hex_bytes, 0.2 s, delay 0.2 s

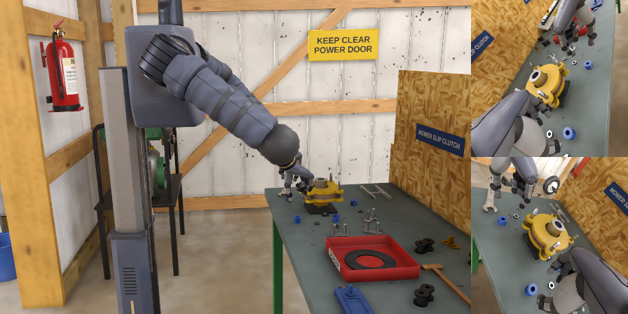R 192 462 1295, -1 100 0, 83 1 56, 24, tips 15 20 124, 15 74 125, 6 43 75, -10 40 66, -21 39 59. L 194 458 1512, 1 100 0, -75 1 66, 23, tips 15 -20 124, 15 -73 125, 6 -44 75, -10 -40 66, -22 -40 59. Base. Camera 553, -1 24 97, 100 3 0

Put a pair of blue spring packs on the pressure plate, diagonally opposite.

802803826800800800C1E80080080080080080080080080080080080080080080080C802817800800800C0B800800800800800800800800800800800800800800800800800800
